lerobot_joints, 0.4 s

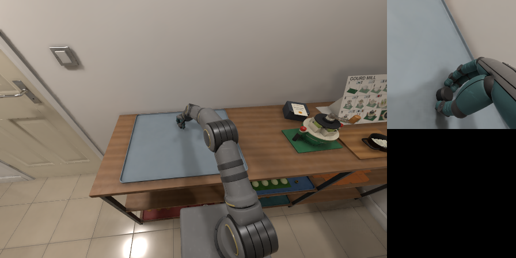R joints -10 54 1 67 24 26 -38, 651 163 17, 0 0 -100, 87 50 0, 26, tips 13 20 105, 20 59 105, 5 58 105. Torso joints 490. Base. Head -6 47. Camera 19 151 662, 68 -7 -73, -10 -99 0
{"j1.pos": -10.2, "j2.pos": 54.3, "j3.pos": 1.4, "j4.pos": 66.6, "j5.pos": 23.7, "j6.pos": 25.7, "j7.pos": -37.5, "grip.pos": 32, "thumb_x.pos": 12.8, "thumb_y.pos": 20.2, "thumb_z.pos": 104.6, "index_x.pos": 19.6, "index_y.pos": 59.1, "index_z.pos": 104.8, "middle_x.pos": 5.2, "middle_y.pos": 58.0, "middle_z.pos": 105.2, "t1.pos": 489.8, "forward.pos": 0.0, "left.pos": 0.0, "turn_left.pos": 0.0, "pan.pos": -5.8, "tilt.pos": 47.0}

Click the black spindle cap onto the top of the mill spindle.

{"j1.pos": -10.2, "j2.pos": 54.0, "j3.pos": 1.4, "j4.pos": 66.8, "j5.pos": 23.7, "j6.pos": 25.8, "j7.pos": -37.5, "grip.pos": 17, "thumb_x.pos": 12.9, "thumb_y.pos": 26.1, "thumb_z.pos": 104.6, "index_x.pos": 19.6, "index_y.pos": 54.0, "index_z.pos": 105.8, "middle_x.pos": 5.2, "middle_y.pos": 50.2, "middle_z.pos": 105.2, "t1.pos": 489.8, "forward.pos": 0.0, "left.pos": 0.2, "turn_left.pos": 0.0, "pan.pos": -5.9, "tilt.pos": 47.0}
